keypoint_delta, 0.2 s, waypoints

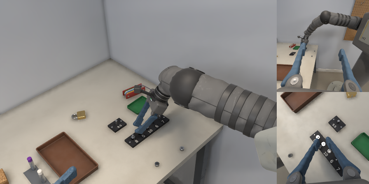R -41 854 824, -52 85 -10, -20 0 98, 23. L -137 583 364, 73 7 68, 67 8 -74, 124. Camera 902, -3 63 77, 100 5 0

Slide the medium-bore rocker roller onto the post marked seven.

R500518500 L500500500
